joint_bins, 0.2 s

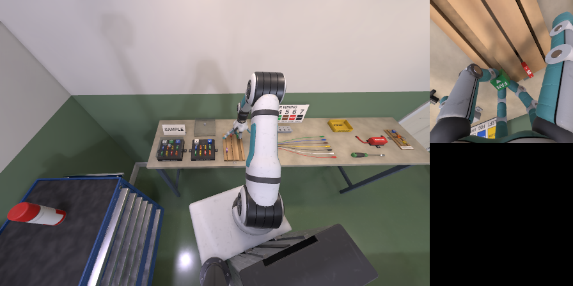R joints 23 48 95 0 36 -4, 577 -219 905, 0 0 -100, 95 -32 0, 25, tips 0 -21 146, 109 -36 132, 11 17 146, -11 17 146, -110 -36 132. Torso joints 787. Base. Camera 12 161 1723, 55 -19 -81, -33 -94 0

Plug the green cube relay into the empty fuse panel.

122 114 134 128 135 134 14 128 131 125 125 129 131 126 126 126 129 126 126 130 129 130 128 128 128 128
